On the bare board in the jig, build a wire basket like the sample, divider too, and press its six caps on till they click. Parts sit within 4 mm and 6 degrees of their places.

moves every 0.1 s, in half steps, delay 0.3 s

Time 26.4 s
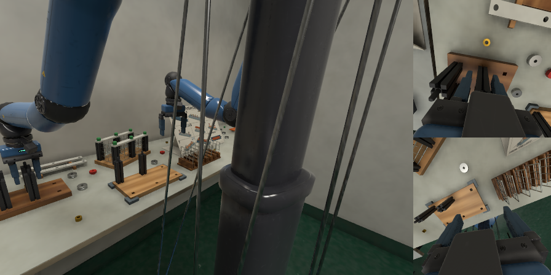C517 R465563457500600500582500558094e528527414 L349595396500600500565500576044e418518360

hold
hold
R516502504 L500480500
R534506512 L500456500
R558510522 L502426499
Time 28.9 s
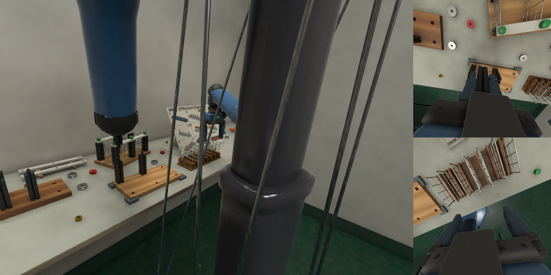C517 R512572475500600500582500558094e545530404 L415561435499600500565501576027e446525365

L592504556
L582512551
L569524542
L552538532
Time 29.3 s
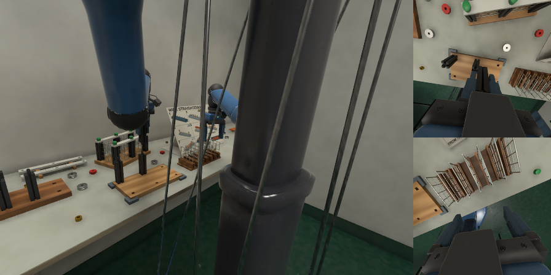C517 R512572475500600500582500558094e545530404 L436561448500600500565501576027e451524372

L537552523
L520566513
L508572506
L502558501
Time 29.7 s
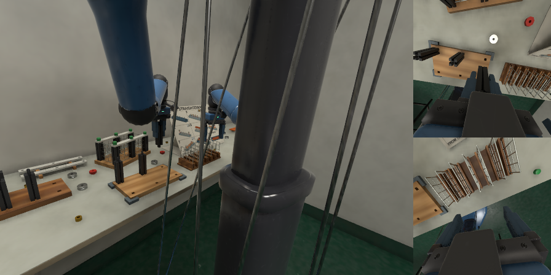C517 R512572475500600500582500558094e545530404 L449566456500600499565501576027e455521378

L500536500
L499518498
hold
hold
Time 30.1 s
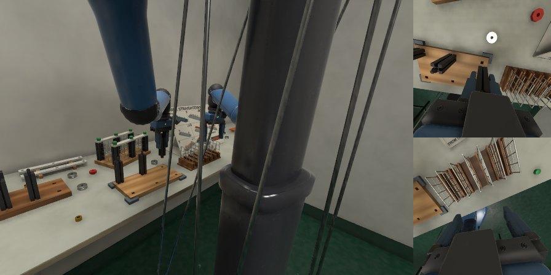C517 R512572475500600500582500558094e545530404 L452581458500600500565500576027e456521378

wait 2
L500504500
L500512500
L502524499501500502500
L502530499
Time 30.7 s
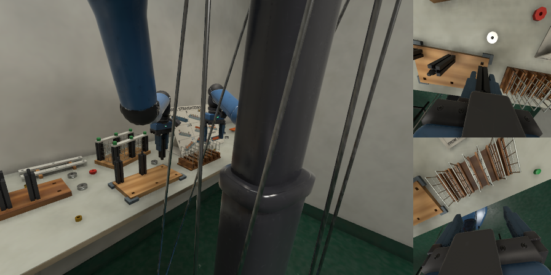C517 R512572475500600500582500558094e545530404 L452583458500600500565500576027e456521378

L501532498
L499528498
L500522500
L500516500
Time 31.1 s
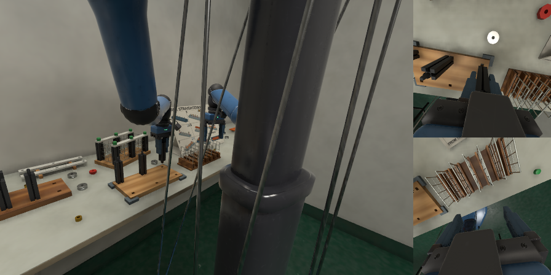C517 R512572475500600500582500558094e545530404 L452588458499600500565501576027e456521378

L500514500
L500514500
L500510500
L499504498
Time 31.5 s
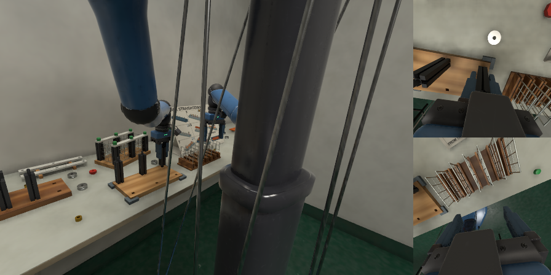C517 R512572475500600500582500558094e545530404 L452593458499600500565500576027e456521379

hold
L500500500
hold
hold
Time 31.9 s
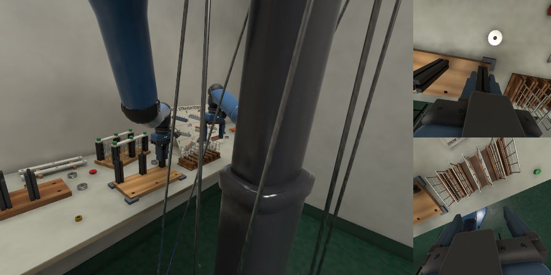C517 R512572475500600500582500558094e545530404 L452595458499600500565500576027e456521379

L500500500500500500517
hold
hold
hold
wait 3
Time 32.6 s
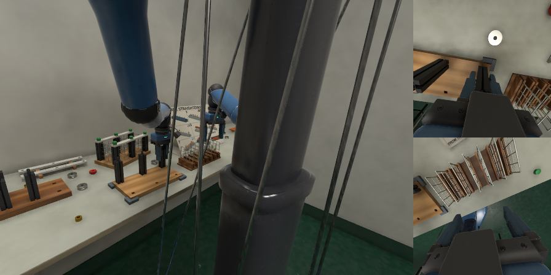C517 R512572475500600500582500558094e545530404 L452596458499600500565500576037e456521379

hold
L502480499
L499458498
L497434497
L492418492
L479420483
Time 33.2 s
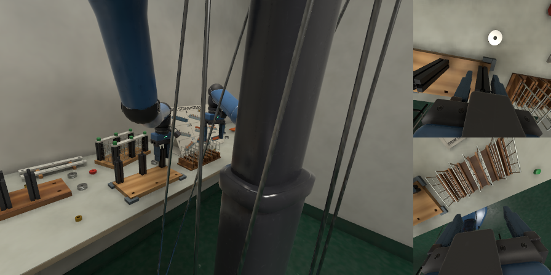C517 R512572475500600500582500558094e545530404 L452594458499600500565500576044e456521379

L463436471
L447460456
L432478446
L421492436
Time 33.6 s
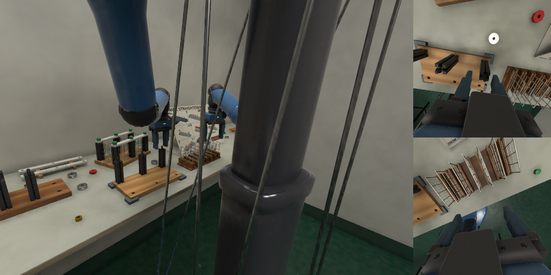C517 R512572475500600500582500558094e545530404 L450578456499600501565500576044e456522376

L417498431
L417500429
L417500431
L416502433
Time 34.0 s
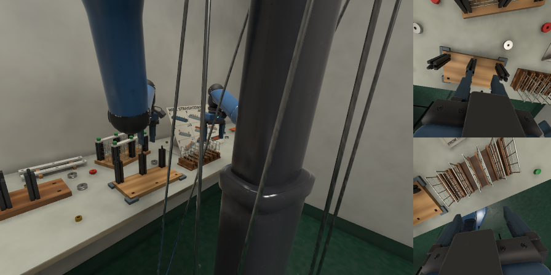C517 R512572475500600500582500558094e545530404 L436572445499600501565500576044e452526367

L416502433
L415504432
L415504432
L417506431
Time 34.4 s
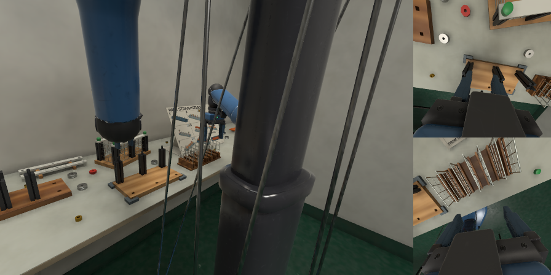C517 R512572475500600500582500558094e545530404 L420572431500600501565500576044e450528357

L417506431
L415504432
L416504433
L414504434
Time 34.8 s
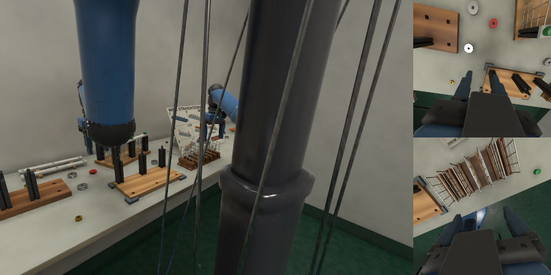C517 R512572475500600500582500558094e545530404 L399573414500600501565500576044e448529352

L416504433
L418506435
L424504440
L442502453498500501500
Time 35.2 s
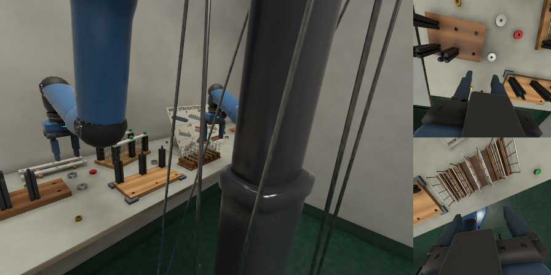C517 R512572475500600500582500557094e545530404 L381574399500600501565500576044e443528351

L463502471
L482500486
hold
hold
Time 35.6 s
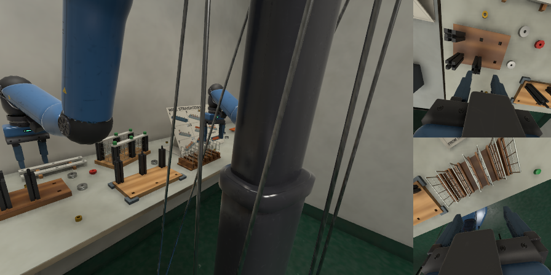C517 R511572475500600500582500558094e545530404 L365575386500600500565500576044e436527350

hold
hold
L500512500
L500526500
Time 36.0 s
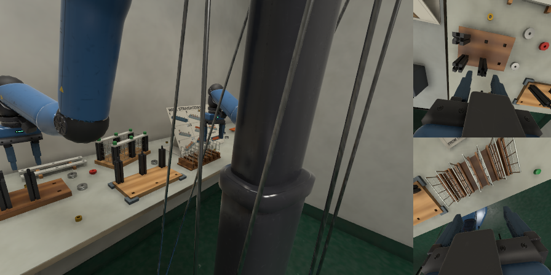C517 R512572475500600500582500558094e545530404 L363575385500600500565500576044e434526350

L500544500
L502558499500498500500
L502562499
L500558500
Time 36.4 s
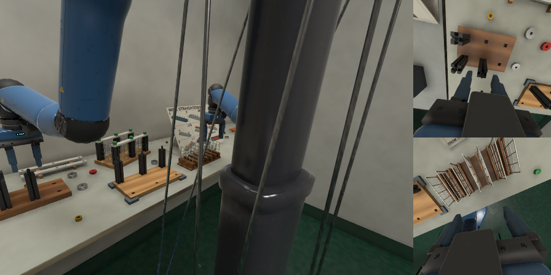C517 R512572475500600500582500558094e545530404 L363577385500600500565500576044e435526350

L500544500
L500526500500500500460
L500512500500500500460
L500504500500500500460
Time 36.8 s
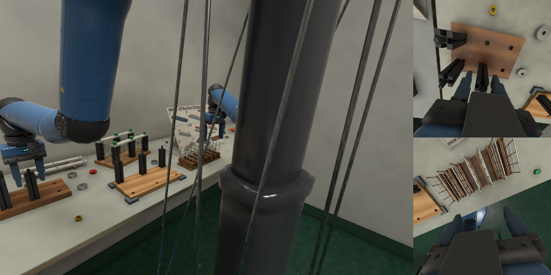C517 R512572475500600500582500558094e545530404 L363591385500600500564500577044e435526350

hold
L500500500500500500460
L500500500500500500472
hold
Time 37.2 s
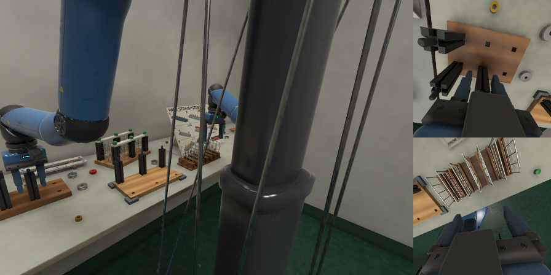C517 R512572475500600500582500558094e545530404 L363595385500600499564500577042e434526351

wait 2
L500482500
L500458500
L502430499
L502408499
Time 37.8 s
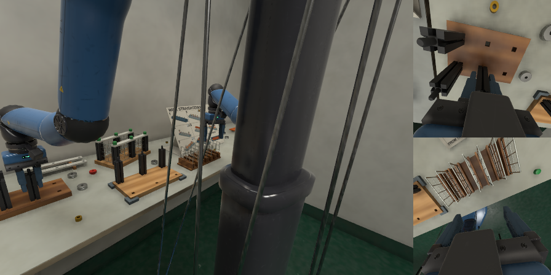C517 R512572475500600500582500558094e545530404 L363595385500600500564500577027e434526351

L506400500
L513404503500500500500
L529422507502500501500
L547440512503500503500
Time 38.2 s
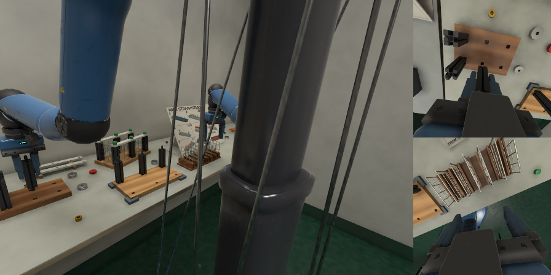C517 R511572475500600500582500558094e545530404 L363581385500600500564500577027e435526350

L569462517503500503500
L586480520503500503500
L599492521503500503500
L603498522
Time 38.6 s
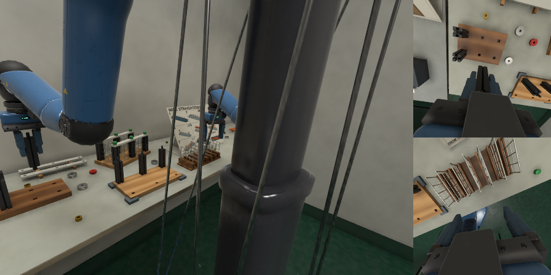C517 R511572475500600500582500558094e545530404 L368565386498600501564500577027e438527350

L604500524504500499500
L604500524
L606502524
L606502524501500496500
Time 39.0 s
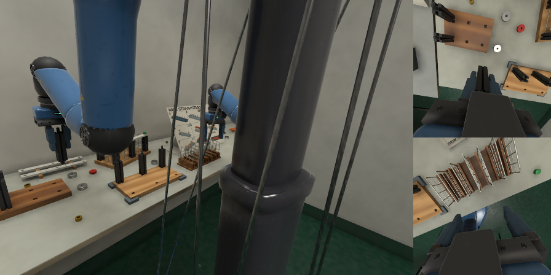C517 R512572475500600500582500557094e545530404 L387560390495600503564501577027e452530344

L603502522
L601506521501500496500
L590516519498500494500
L573528516495500495500
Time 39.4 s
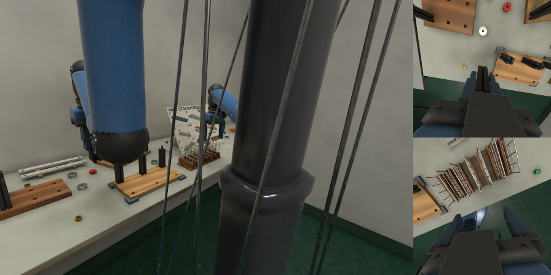C517 R512572475500600500582500558094e545530404 L410561395495600504564500577027e461530335

L555544512495500495500
L539556508497500495500
L522566504
L509570502
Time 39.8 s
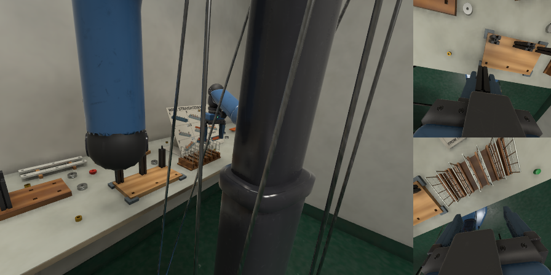C517 R512572475500600500582500558094e545530404 L432564400498600502564500577027e462529328

L504554499500500500500
L502534499
L500516500
hold
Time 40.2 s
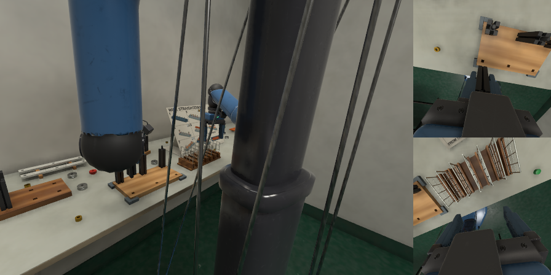C517 R512572475500600500582500558094e545530404 L438578401500600500564500577027e462529326

hold
hold
hold
L500506500
L501514502
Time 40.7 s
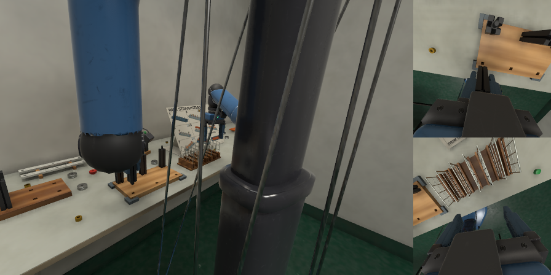C517 R512572475500600500582500558094e545530404 L438583401500600500564500577027e463529325

L502524501500502500500
L502530499
L502532499
L500528500502500501500
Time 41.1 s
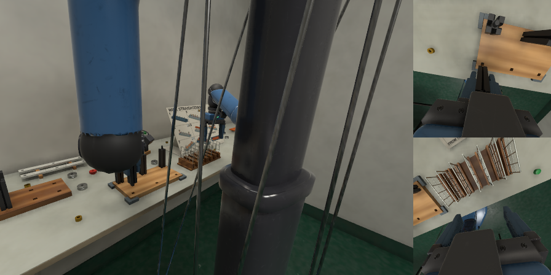C517 R512572475500600500582500557094e545530404 L438585401500600500564500577027e462529325

L500522500
L502518499
L500514500
L500512500
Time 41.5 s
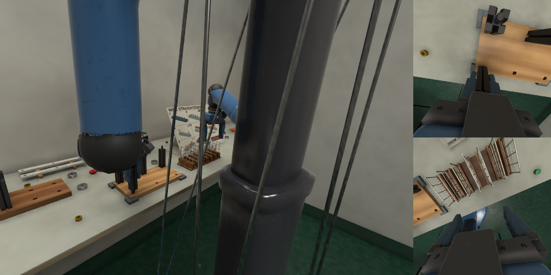C517 R512572475500600500582500558094e545530404 L438592401500600500565500576027e463529325

L500510500
L500506500
hold
hold
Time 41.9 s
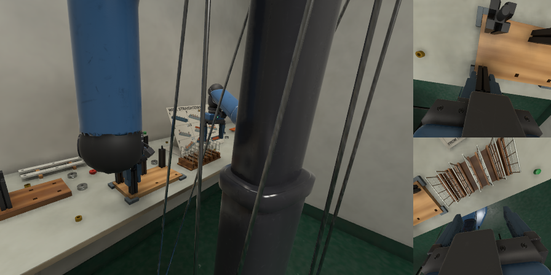C517 R512572475500600500582500558094e545530404 L438595401499600501565500576027e462529325

L500502500500500500517
hold
hold
hold
hold
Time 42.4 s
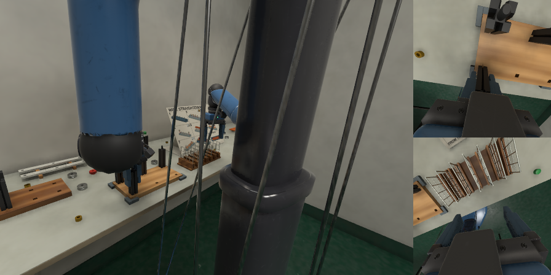C517 R512572475500600500582500558094e545530404 L438595401500600500565500576027e462529325

hold
hold
hold
L500482500
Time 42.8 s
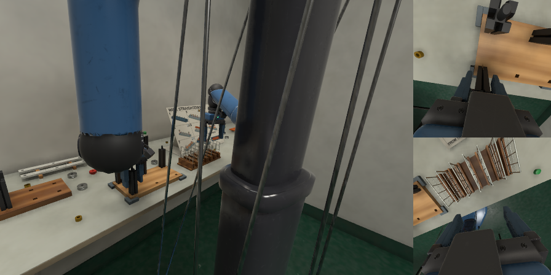C517 R512572475500600500582500557094e545530404 L438596401500600500565500576044e462529325

L500460500
L496434499
L491418498
L476422496
L457438493
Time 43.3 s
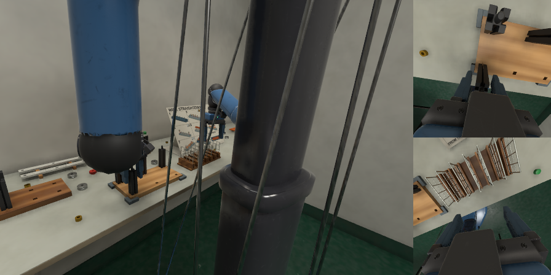C517 R512572475500600500582500558094e545530404 L438590401499600501565500576044e463529325

L435458488
L419476484
L407490484
L398498482
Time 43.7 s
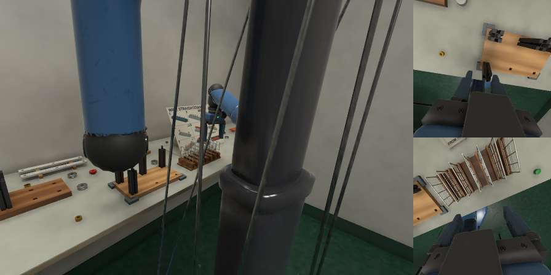C517 R512572475500600500582500558094e545530404 L431574400500600501565499576044e463529327

L394502483
L393502481
L393502481
L393504481
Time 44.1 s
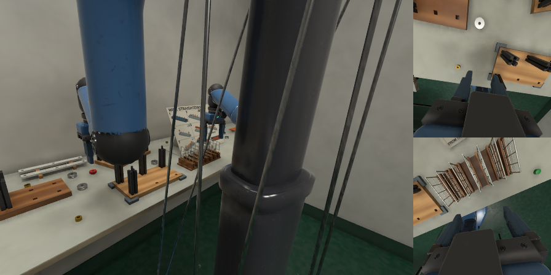C517 R512572475500600500582500558094e545530404 L410572396500600501565499576044e462530335

L393506481
L393506481498500501500
L393504481
L394504483
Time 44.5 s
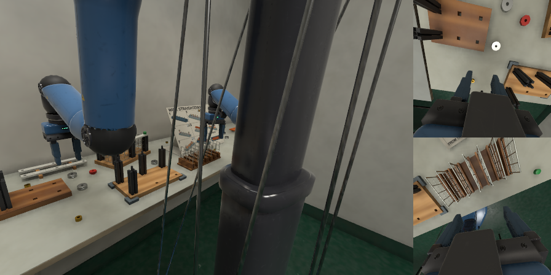C517 R512572475500600500582500558094e545530404 L387573392500600501565499576044e452530344

L394504483
L395504480
L400504481
L407504484
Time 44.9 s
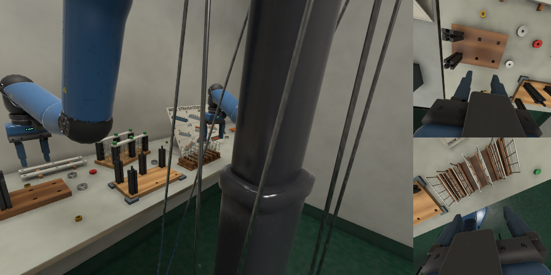C517 R512572475500600500582500558094e545530404 L364574388501600500565499576044e436527351

L430504488
L457502493
L481500497
hold
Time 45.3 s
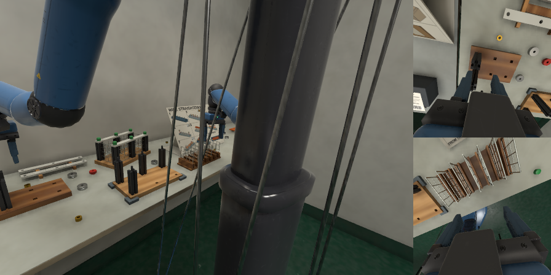C517 R511572475500600500582500558094e545530404 L343575384501600500565500576044e419520355

hold
hold
hold
hold
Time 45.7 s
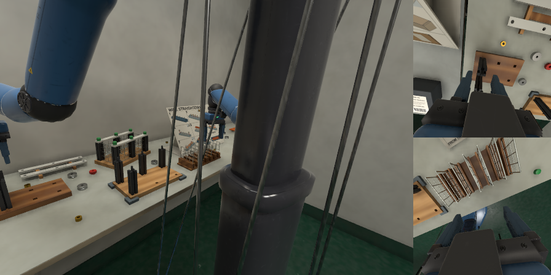C517 R512572475500600500582500558094e545530404 L339575383500600500565500576044e414517355

L498512501
L500526500
L500542500
L500556500
L498562501
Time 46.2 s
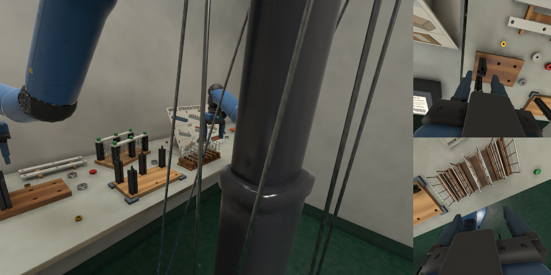C517 R512572475500600500582500558094e545530404 L339575383500600500565500576044e414517356

L498558501
L498542499
L499526498501500502460
L502512499501500502460
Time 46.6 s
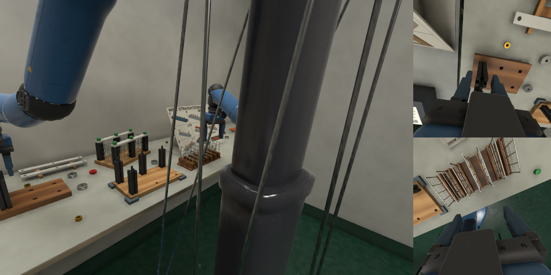C517 R512572475500600500582500558094e545530404 L339588384500600500565500576044e413516356

L502504499500500500460
hold
hold
L500500500500500500470
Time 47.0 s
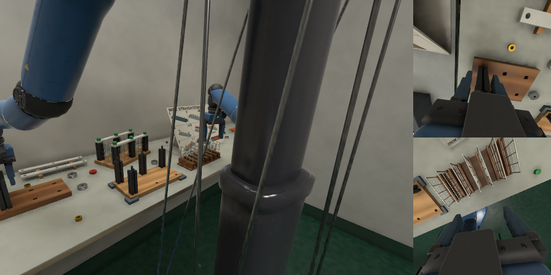C517 R511572475500600500582500558094e545530404 L339595383500600500565500576044e411515356

hold
hold
hold
hold
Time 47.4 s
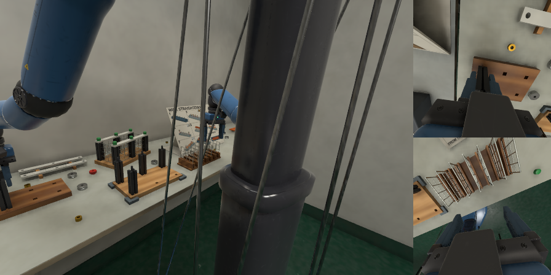C517 R512572475500600500582500558094e545530404 L339595383500600500565500576027e411515356

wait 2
L500482500
L500460500
L500430500
L502408499
L504400501
L512406505
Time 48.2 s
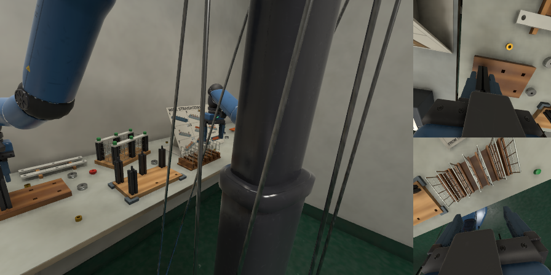C517 R511572475500600500582500557094e545530404 L339589383500600500565500576027e412516356

L527422509
L545440515
L566462522
L584480527
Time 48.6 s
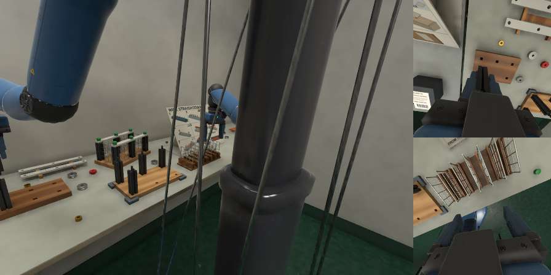C517 R512572475500600500582500557094e545530404 L340568384499600500565500576027e415517355

L595492530
L599496531500500500500
L602500533502500501500
L602502533503500503500
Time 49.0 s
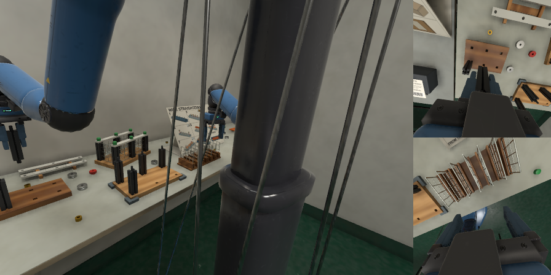C517 R511572475500600500582500557094e545530404 L356561389499600500565501576027e424522355

L600502533503500503500
L600500533504500501500
L602500533504500501500
L602500535
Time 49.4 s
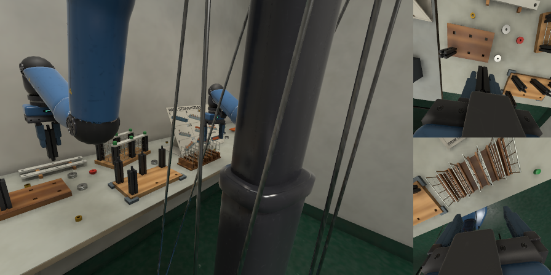C517 R512572475500600500582500557094e545530404 L375560396497600501565501576027e439527352

L602500535504500499500
L602502535503500497500
L602502533
L602500533503500497500
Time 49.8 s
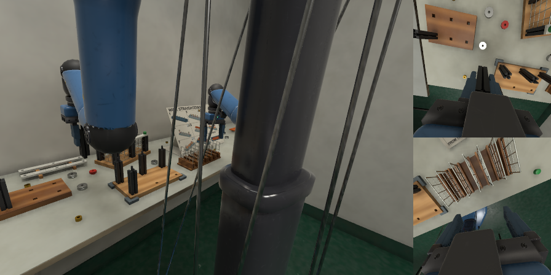C517 R512572475500600500582500557094e545530404 L400560404495600503565501576027e451530346

L602500535
L602500535501500496500
L600504533
L595508530499500496500
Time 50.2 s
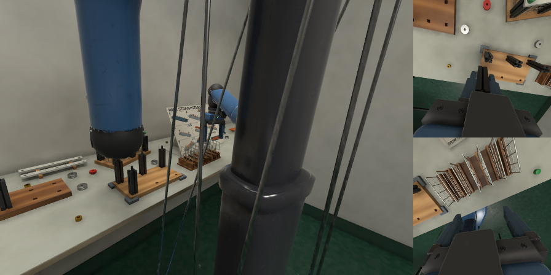C517 R512572475500600500582500558094e545530404 L423560411496600505565498576027e457530341

L586516527497500495500
L570528523495500495500
L552544515495500497500
L538556511496500499500
